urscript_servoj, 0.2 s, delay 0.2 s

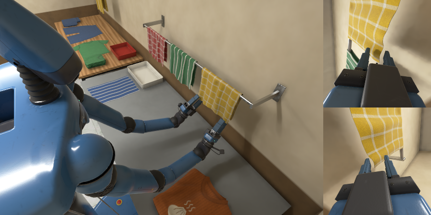R joints -9 27 54 0 53 -90, 738 -113 365, 70 11 70, -69 -11 71, 42. L joints -9 30 48 0 56 -90, 750 110 361, 70 -11 70, 69 -11 -71, 42. Torso joints 737. Base. Camera 124 -536 1133, 35 63 -70, 87 -49 -1
servoj([-0.1553, 0.4724, 0.9461, 0.0026, 0.9318, -1.5748]) # right
rq_move(142) # right
servoj([-0.1580, 0.5300, 0.8361, 0.0029, 0.9855, -1.5729]) # left
rq_move(142) # left
set_torso([0.737])
set_base([0.000, 0.000, 0.0000])

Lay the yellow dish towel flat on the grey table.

servoj([-0.1534, 0.4754, 0.9806, 0.0011, 0.8925, -1.5723]) # right
servoj([-0.1539, 0.5320, 0.8752, -0.0001, 0.9423, -1.5679]) # left
set_base([0.000, 0.000, 0.0001])
